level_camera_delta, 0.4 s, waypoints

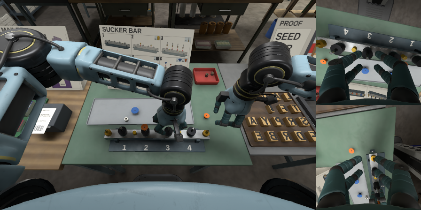R 221 397 206, 1 100 0, -12 0 -99, 28, tips 19 -22 131, 19 22 131, -19 22 131, -19 -22 131. L 38 437 186, -1 100 0, -99 -1 -16, 28, tips 18 22 132, 19 -22 131, -19 -22 131, -19 22 131. Base. Head 0 57. Camera 561, 0 84 54, 100 0 0

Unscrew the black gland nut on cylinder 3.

R500500500500500500499t500500500i500500500m500500500r500500500 L501543500501501499499t500500500i500500500m500499500r500500500 B500500500 E499500
